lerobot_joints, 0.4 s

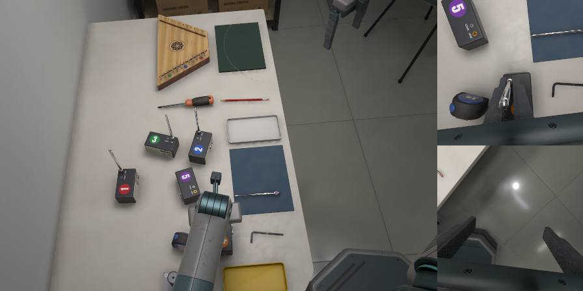R joints 98 38 -83 70 -88 103 -148, 721 -334 212, 0 0 -100, 0 -100 0, 128. L joints 114 66 -123 120 88 -62 -161, 544 351 73, 20 -14 -97, -56 -83 0, 10. Torso joints 627. Camera 228 550 1126, 41 -30 -86, -64 -77 -4
{"right_j1.pos": 97.8, "right_j2.pos": 38.4, "right_j3.pos": -82.8, "right_j4.pos": 70.0, "right_j5.pos": -88.4, "right_j6.pos": 103.3, "right_j7.pos": -147.9, "right_grip.pos": 100, "left_j1.pos": 113.8, "left_j2.pos": 66.3, "left_j3.pos": -122.8, "left_j4.pos": 120.5, "left_j5.pos": 88.1, "left_j6.pos": -62.4, "left_j7.pos": -161.4, "left_grip.pos": 8, "t1.pos": 627.4}

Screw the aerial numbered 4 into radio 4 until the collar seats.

{"right_j1.pos": 97.8, "right_j2.pos": 38.4, "right_j3.pos": -82.8, "right_j4.pos": 70.0, "right_j5.pos": -88.4, "right_j6.pos": 103.4, "right_j7.pos": -147.9, "right_grip.pos": 100, "left_j1.pos": 113.4, "left_j2.pos": 66.3, "left_j3.pos": -123.1, "left_j4.pos": 120.4, "left_j5.pos": 88.0, "left_j6.pos": -62.7, "left_j7.pos": -162.4, "left_grip.pos": 0, "t1.pos": 627.1}
